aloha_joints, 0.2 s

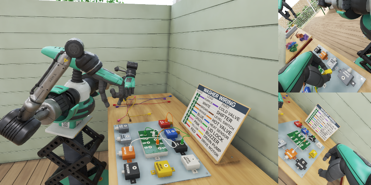R joints 126 78 -66 92 108 -102 -8, 421 -391 378, 1 1 -100, 85 52 1, 15, tips 15 26 125, 15 68 125, 7 44 74, -10 40 66, -22 39 59. L joints 89 42 -50 118 109 -87 -10, 363 36 233, -5 0 -100, 0 100 0, 4, tips 18 -33 124, 16 -57 125, 7 -45 63, -10 -43 56, -22 -42 51. Torso joints 206. Base. Camera 593 -904 594, -14 94 -32, 99 15 0
[1.552, 0.727, -0.868, 2.057, 1.906, -1.519, -0.180, 0.04, 0.018, -0.033, 0.124, 0.016, -0.057, 0.125, 0.007, -0.045, 0.063, -0.010, -0.043, 0.056, -0.022, -0.042, 0.051, 2.202, 1.365, -1.153, 1.605, 1.877, -1.785, -0.134, 0.16, 0.015, 0.026, 0.125, 0.015, 0.068, 0.125, 0.007, 0.044, 0.074, -0.010, 0.040, 0.066, -0.022, 0.039, 0.059, 0.206, 0.000, 0.000, 0.000]

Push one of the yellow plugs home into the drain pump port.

[1.483, 0.710, -0.862, 2.067, 1.908, -1.532, -0.441, 0.00, 0.018, -0.039, 0.122, 0.017, -0.051, 0.123, 0.007, -0.045, 0.063, -0.010, -0.042, 0.056, -0.021, -0.042, 0.052, 2.203, 1.366, -1.153, 1.605, 1.877, -1.785, -0.134, 0.16, 0.015, 0.026, 0.125, 0.015, 0.068, 0.125, 0.006, 0.044, 0.074, -0.010, 0.040, 0.066, -0.021, 0.039, 0.059, 0.206, 0.000, 0.000, 0.000]
